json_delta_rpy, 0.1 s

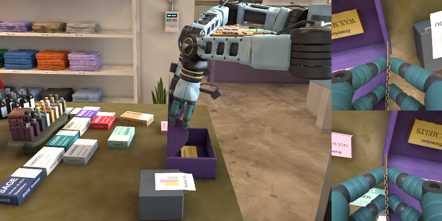R 509 -198 185, 19 1 -98, -8 100 0, 0, tips 19 -7 130, 19 6 130, -19 6 131, -19 -6 130. L 541 24 184, 18 -6 -98, 35 94 1, 0, tips 18 8 130, 19 -5 130, -19 -6 131, -19 6 131. Base. Camera 679 800 512, -12 -93 -35, -99 12 2

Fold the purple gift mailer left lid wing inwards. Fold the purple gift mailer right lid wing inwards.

{"right": {"position": {"x": -3.4, "y": 2.4, "z": -2.2}, "rotation": {"roll": -0.2, "pitch": -2.2, "yaw": -3.4}}, "left": {"position": {"x": -4.5, "y": -0.8, "z": -1.2}, "rotation": {"roll": -0.8, "pitch": -2.0, "yaw": 3.5}}}
